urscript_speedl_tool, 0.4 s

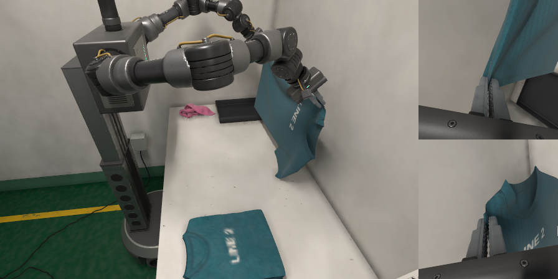R 374 370 669, 71 70 7, -70 71 -7, 5. L 309 370 1294, 70 71 7, -71 70 -8, 4. Base. Camera 875, -2 61 79, 100 3 0

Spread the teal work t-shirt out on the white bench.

speedl(in_tool([0.000, -0.062, -0.029, 0.18, 0.00, -0.01]), a=5) # right
rq_move(239) # right
speedl(in_tool([0.003, -0.063, -0.027, 0.17, 0.00, 0.01]), a=5) # left
rq_move(255) # left
set_base([0.000, 0.000, 0.000])
